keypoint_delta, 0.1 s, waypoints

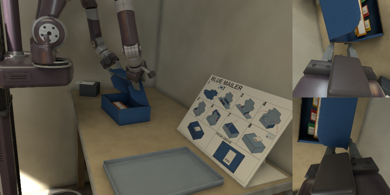R -12 239 1016, 17 73 66, 42 -66 63, 44. L -133 250 1232, 63 74 -25, -76 65 1, 43. Base. Camera 1235, 2 29 96, 100 -8 0

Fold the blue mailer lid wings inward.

R467545479516494507509496499 L465541481517492508505492505 B500500500
